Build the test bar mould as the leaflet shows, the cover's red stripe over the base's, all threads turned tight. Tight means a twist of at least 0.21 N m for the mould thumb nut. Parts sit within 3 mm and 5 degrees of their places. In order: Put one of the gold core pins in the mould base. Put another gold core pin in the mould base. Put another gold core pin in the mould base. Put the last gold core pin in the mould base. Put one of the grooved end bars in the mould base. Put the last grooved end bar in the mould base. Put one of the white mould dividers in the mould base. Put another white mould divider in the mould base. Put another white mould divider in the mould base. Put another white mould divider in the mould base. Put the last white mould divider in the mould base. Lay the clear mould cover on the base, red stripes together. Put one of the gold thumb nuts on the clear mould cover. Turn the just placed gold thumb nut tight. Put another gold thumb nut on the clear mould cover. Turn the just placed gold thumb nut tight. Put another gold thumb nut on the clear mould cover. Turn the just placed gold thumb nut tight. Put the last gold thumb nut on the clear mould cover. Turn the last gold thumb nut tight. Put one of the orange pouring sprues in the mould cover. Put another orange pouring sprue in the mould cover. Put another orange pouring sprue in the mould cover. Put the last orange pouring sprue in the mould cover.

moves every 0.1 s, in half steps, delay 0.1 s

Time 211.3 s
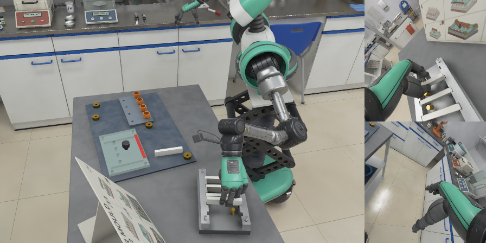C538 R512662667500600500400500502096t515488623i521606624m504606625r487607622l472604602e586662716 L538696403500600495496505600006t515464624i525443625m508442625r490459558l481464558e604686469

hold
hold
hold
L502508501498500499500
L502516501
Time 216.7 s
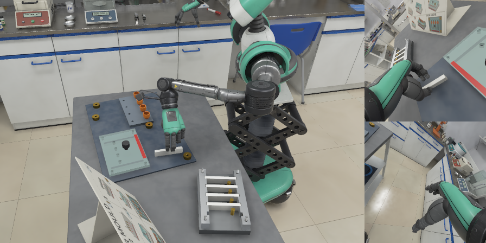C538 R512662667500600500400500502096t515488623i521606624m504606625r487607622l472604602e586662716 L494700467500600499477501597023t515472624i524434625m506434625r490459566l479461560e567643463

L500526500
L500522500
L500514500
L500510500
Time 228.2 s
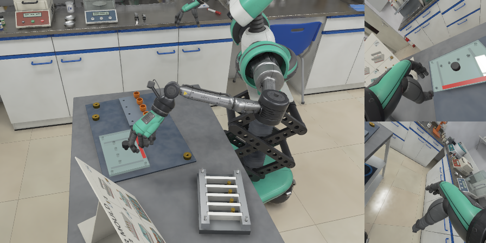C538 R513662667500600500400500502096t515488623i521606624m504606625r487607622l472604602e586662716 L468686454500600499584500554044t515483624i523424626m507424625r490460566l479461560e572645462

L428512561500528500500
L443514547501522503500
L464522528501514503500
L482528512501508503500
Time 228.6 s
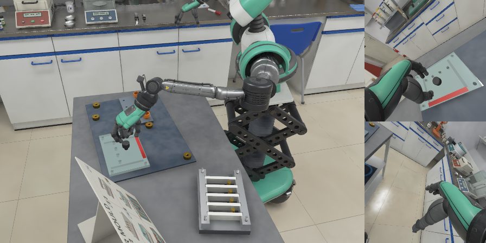C538 R512662667500600500400500502096t515488623i521606624m504606625r487607622l472604602e586662716 L455689466501600499593499538044t515483624i523424626m507424625r490460566l479461560e562640466

L495520502
hold
hold
hold
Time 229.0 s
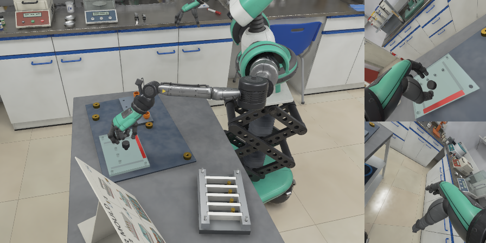C538 R512662667500600500400500502096t515488623i521606624m504606625r487607622l472604602e586662716 L454692467500600500593500535044t515483624i523424626m507424625r490460566l479461560e562640466

L500512500
L500524500
L500530500
L500524500
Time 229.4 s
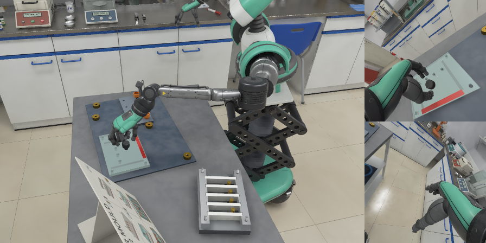C538 R512662667500600500400500502096t515488623i521606624m504606625r487607622l472604602e586662716 L454696467500600500593500535044t515483624i523424626m507424625r490460566l479461560e562641466

L502518501
L502512501
L500506500
hold
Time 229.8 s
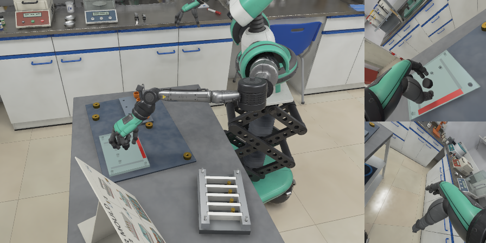C538 R512662667500600500400500502096t515488623i521606624m504606625r487607622l472604602e586662716 L454699467500600500593500536044t515483624i523424626m507424625r490460566l479461560e561641466

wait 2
Lt500494500i500505500m500505500
hold
Lt500495500i500505500m500505500
Lt500496500i500505500m500505500
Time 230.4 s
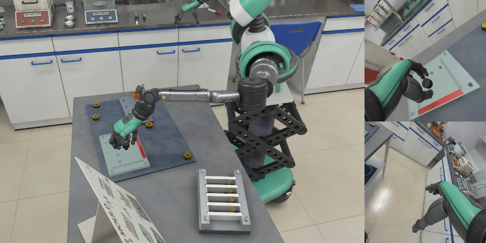C538 R512662667500600500400500502096t515488623i521606624m504606625r487607622l472604602e586662716 L454699467500600500593500536034t515478624i523428626m507428625r490460566l479461560e561641466

Lt500496500i500505500m500505500
Lt500496500i500506500m500505500
Lt500496500i500506500m500505500
Lt500501500i500506500m500505500
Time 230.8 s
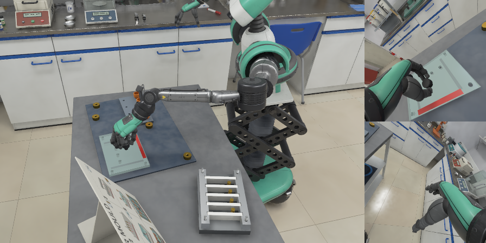C538 R512662667500600500400500502096t515488623i521606624m504606625r487607622l472604602e586662716 L454699467500600500593500536025t515474625i523435626m507434625r490460566l479461560e561641466

Lt500499500i500501500m500501500
Lt501485496i499506498m499506497r500500499l500499498
Lt503471490i498512495m499511494r500500497l501500497
Lt504464485i498517494m499515493l501500497
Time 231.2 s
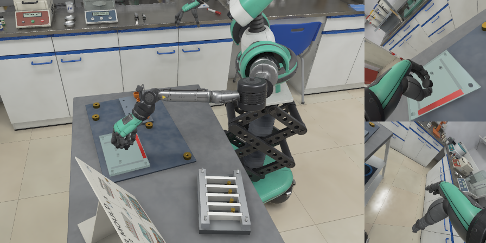C538 R512662667500600500400500502096t515488623i521606624m504606625r487607622l472604602e586662716 L454699467500600500593500536020t515472624i524437625m506437625r490460565l479461558e561641466

Li498516494r500500497l501500497
Li497517494m500516493r500500497
Lt503469488i497515495m500515494r500500497l500500498
Lt502476492i497512496m500512495r500500497l500500498
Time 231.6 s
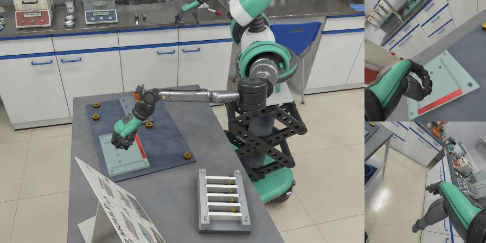C538 R512662667500600500400500502096t515488623i521606624m504606625r487607622l472604602e586662716 L454699467500600500593500536019t516471624i524437625m507437625r490460561l479461555e561641466

Ll500500498
Lr500499498l502502502
hold
Ll502502503
Ll502502503
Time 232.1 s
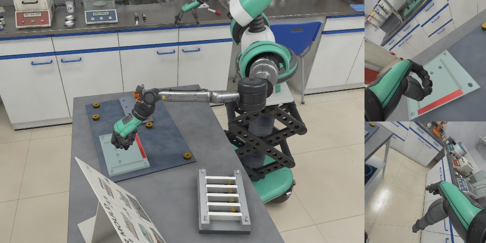C538 R512662667500600500400500502096t515488623i521606624m504606625r487607622l472604602e586662716 L454699467500600500593500536020t516472624i523437625m507437625r491459558l481464557e561641466

hold
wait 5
L505488498
L514476493
L526466485500504500500
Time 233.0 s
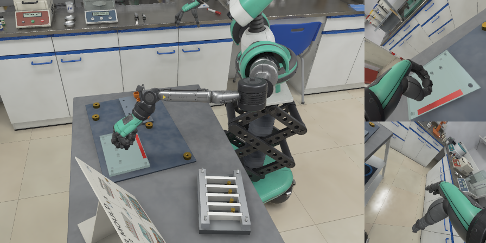C538 R512662667500600500400500502096t515488623i521606624m504606625r487607622l472604602e586662716 L454698467500600500593500536020t516472624i523437625m507437625r491459558l481465558e562641466

L541464476500506500500
L559462464500508500500
L576462454500508500500
L587464448500510500500
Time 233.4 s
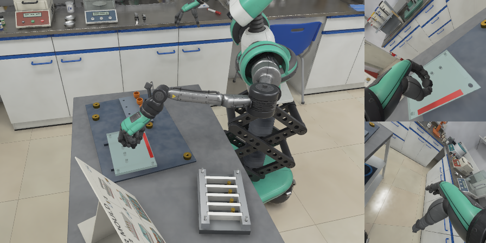C538 R512662667500600500400500502096t515488623i521606624m504606625r487607622l472604602e586662716 L466691459500600500595500531020t516472624i523437625m507437625r491459558l481465558e574648461

L593468444500512500500
L594472442500512500500
L596476443500512500500e561566504
L596478443500512500500
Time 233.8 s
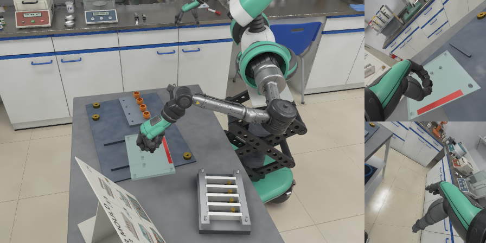C538 R512662667500600500400500502096t515488623i521606624m504606625r487607622l472604602e586662716 L484685448499600500597501523020t516472624i523437625m507437625r491459558l481465558e588663460

L597480441499512497500
L597480441501512498500
L597482441501512498500
L597486441501512498500
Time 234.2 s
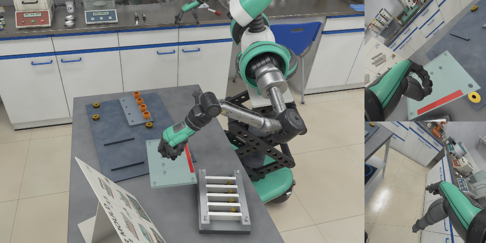C538 R512662667500600500400500502096t515488623i521606624m504606625r487607622l472604602e586662716 L503682436499600500599501515020t516472624i523437625m507437625r491459558l481465558e597673463

L597486441498512499500
L597488441500512500500e526516511
L599490442500512500500
L597494441501512498500
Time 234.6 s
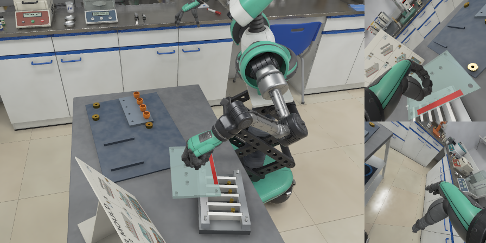C538 R512662667500600500400500502096t515488623i521606624m504606625r487607622l472604602e586662716 L522680423499600500600501507020t516472624i523437625m507437625r491459558l481465558e602678465

L593498444499510497500
L580502451499510497500
L564508462498508499500
L541516476
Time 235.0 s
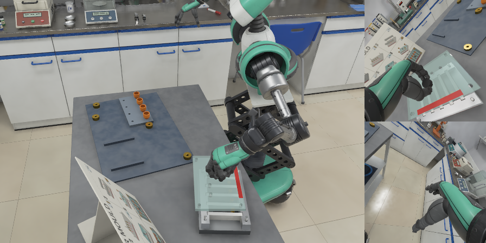C538 R512662667500600500400500502096t515488623i521606624m504606625r487607622l472604602e586662716 L538682413500600500600500500020t515472624i523437625m507437625r491459558l481465558e604679466

L520522489500502500500
L506516496
hold
hold
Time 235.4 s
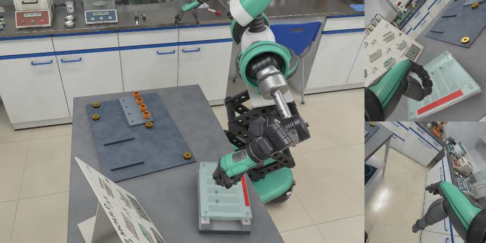C538 R512662667500600500400500502096t515488623i521606624m504606625r487607622l472604602e586662716 L541685411500600500600500499020t515472624i523437625m507437625r491459558l481465558e605680467

hold
hold
L499498502499498502500
L501502503
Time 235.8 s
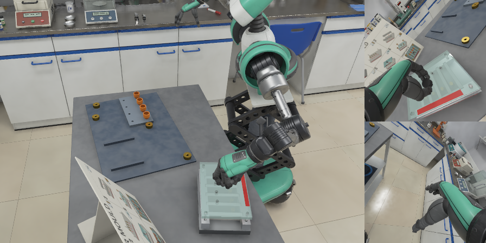C538 R512662667500600500400500502096t515488623i521606624m504606625r487607622l472604602e586662716 L541685412499600500600501500020t515472624i523437625m507437625r491459558l481465558e605680467

L502504501501498503500
L502504501
L500506500
L499510502
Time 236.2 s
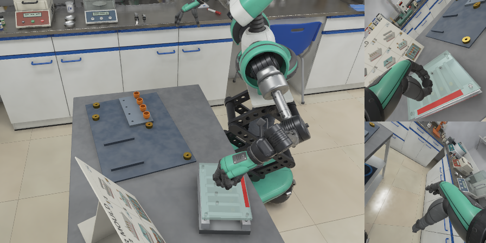C538 R512662667500600500400500502096t515488623i521606624m504606625r487607622l472604602e586662716 L541687412498600500600502501020t515472624i523437625m507437625r491459558l481465558e606681468

hold
hold
hold
L502502501
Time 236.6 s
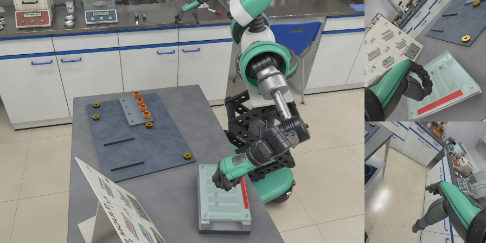C538 R512662667500600500400500502096t515488623i521606624m504606625r487607622l472604602e586662716 L541688412498600500600502501020t515472624i523437625m507437625r491459558l481465558e606682468

L502508501497500501500
L502512501
L500510500
L500506500
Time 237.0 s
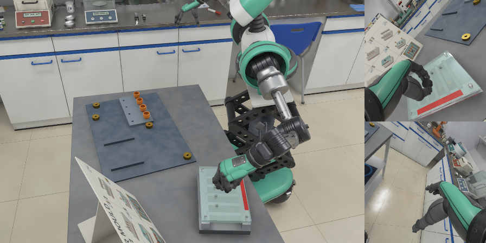C538 R512662667500600500400500502096t515488623i521606624m504606625r487607622l472604602e586662716 L541691412498600499600502501020t515472624i523437625m507437625r491459558l481465558e607683469

L500504500
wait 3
L502498501t501487497i499506498m500506498l500500501
Lt500499500i500501500m500501500l500499500
Lt500501500i500499500m500499500l501500500
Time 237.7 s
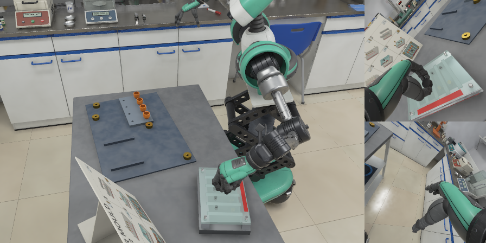C538 R512662667500600500400500502096t515488623i521606624m504606625r487607622l472604602e586662716 L541692411498600499600502501021t515472624i523437626m507436625r490459558l481465558e607684469

Lt500501500i500499500m500499500l501500500
Lt500502500i500498500m500498500
L500500500t500502500i500497500m500498500
Lt500507499i500491499m500492499r500500502l500499500
Lt500508500i500490500m500491500l499498502
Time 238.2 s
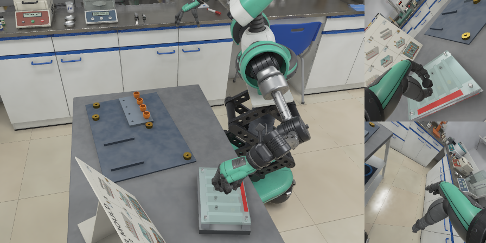C538 R512662667500600500400500502096t515488623i521606624m504606625r487607622l472604602e586662716 L541692411498600499600502501031t515477624i524431626m507431625r491459559l481464558e607684469

Lt500505500i500493500r499499504
Lm499497500r499500504l499498501
Lr500499503
Lr500500502l500499500
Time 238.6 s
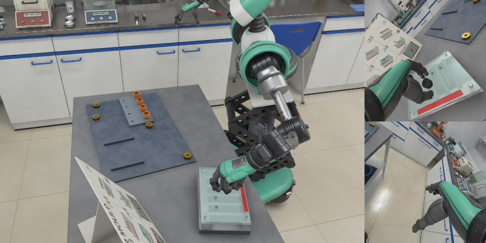C538 R512662667500600500400500502096t515488623i521606624m504606625r487607622l472604602e586662716 L541692411498600499600502501043t515482624i524424626m506424625r490458564l479462560e607684469

Lr500500502l500499500
hold
Lr500501501
Lr500501501
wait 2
Le494506499
Le478516501
L499500502e466524503
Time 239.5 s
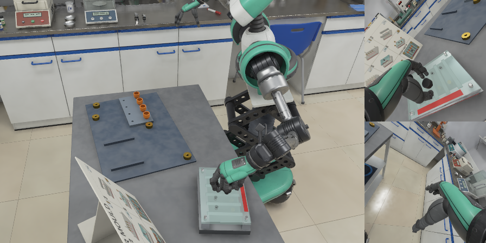C538 R512662667500600500400500502096t515488623i521606624m504606625r487607622l472604602e586662716 L541692411498600499600502501043t515482624i524424626m506424625r490460566l478461560e606684469

Le462524503
L500500500501500498500e462522503
L500500500e460518502
L498496499e462514501
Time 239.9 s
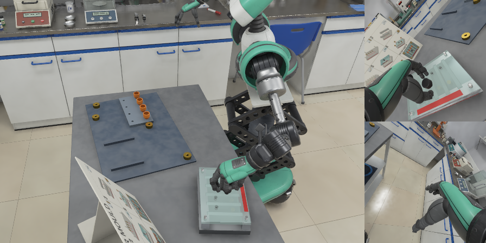C538 R512662667500600500400500502096t515488623i521606624m504606625r487607622l472604602e586662716 L541692412498600500600502501043t515482624i524424626m506424625r490460566l478461560e597690470

L499486502e475504498
L499474502
L492462508
L482460516
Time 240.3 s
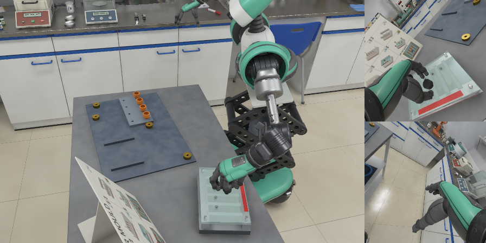C538 R512662667500600500400500502096t515488623i521606624m504606625r487607622l472604602e586662716 L541689412499600499600501501043t515482624i524424626m506424625r490460566l478461560e594690470

L460470537500498500500
L441482557
L426492571500498500500
L423494574
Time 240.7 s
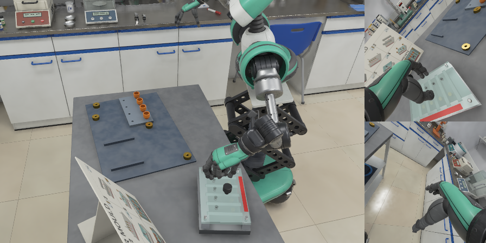C538 R512662667500600500400500502096t515488623i521606624m504606625r487607622l472604602e586662716 L532683420499600499600501502043t515482624i524424626m506424625r490460566l478461560e591690470

L422498575502498501500
L422500575502498501500
L419502576502498501500
L419502576
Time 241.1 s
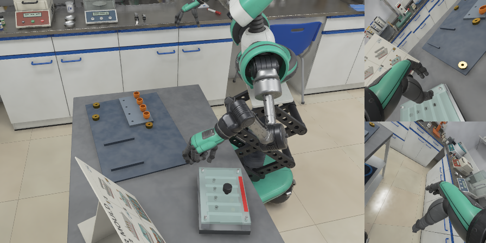C538 R512662667500600500400500502096t515488623i521606624m504606625r487607622l472604602e586662716 L517683436499600499600501503043t515482624i524424626m506424625r490460566l478461560e588692471

L421504577502498501500
L422504575499496502500
L420504575
L420504575
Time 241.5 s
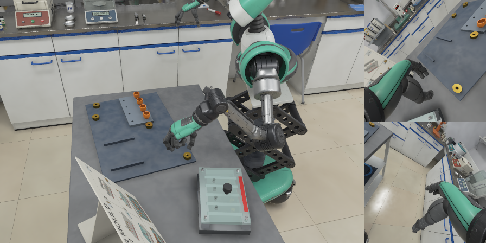C538 R512662667500600500400500502096t515488623i521606624m504606625r487607622l472604602e586662716 L501684452499600499600501505043t515482624i524424626m506424625r490460566l478461560e584690470

L420506575502498501500
L420506575e473458482
L419506576
L421506577501498503500
